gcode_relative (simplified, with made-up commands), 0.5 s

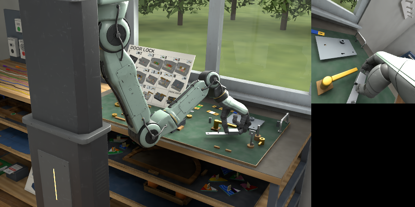R 580 -260 55, 0 0 -100, 56 -83 0, 37, tips 19 26 149, 31 82 150, 8 82 150, -13 51 68. Base. Camera -800 -758 735, 78 51 -37, 55 -83 1

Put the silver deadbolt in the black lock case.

G91 G1 X0.2 Y-0.1 Z-0.8 A0.0 B0.0 C0.0 S21.9
M100 (ring) -1.0 0.8 -0.5
